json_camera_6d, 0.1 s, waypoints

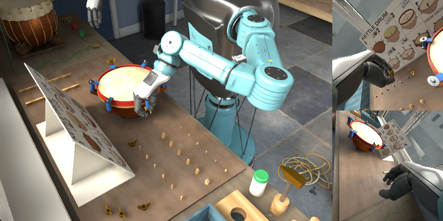R -308 -396 1316, 1 75 66, -25 64 -72, 26, tips 15 26 125, 24 67 126, 6 67 125. L -59 -1 912, 1 75 66, 75 -45 50, 8, tips 15 -35 124, 24 -57 125, 7 -59 125. Base. Camera 790, -1 -75 -67
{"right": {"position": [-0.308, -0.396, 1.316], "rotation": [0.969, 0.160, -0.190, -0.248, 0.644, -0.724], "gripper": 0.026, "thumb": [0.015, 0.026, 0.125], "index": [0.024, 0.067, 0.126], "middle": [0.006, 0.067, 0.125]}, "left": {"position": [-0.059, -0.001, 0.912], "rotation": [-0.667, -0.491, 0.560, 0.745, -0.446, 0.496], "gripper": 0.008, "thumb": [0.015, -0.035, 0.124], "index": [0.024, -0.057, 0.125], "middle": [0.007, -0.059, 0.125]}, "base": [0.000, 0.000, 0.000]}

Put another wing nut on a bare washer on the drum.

{"right": {"position": [-0.308, -0.396, 1.316], "rotation": [0.966, 0.168, -0.198, -0.260, 0.644, -0.719], "gripper": 0.027, "thumb": [0.015, 0.027, 0.125], "index": [0.024, 0.067, 0.126], "middle": [0.005, 0.068, 0.126]}, "left": {"position": [-0.064, -0.051, 0.942], "rotation": [-0.646, -0.509, 0.569, 0.763, -0.436, 0.478], "gripper": 0.000, "thumb": [0.016, -0.042, 0.122], "index": [0.023, -0.054, 0.124], "middle": [0.006, -0.055, 0.123]}, "base": [0.000, 0.000, -0.001]}
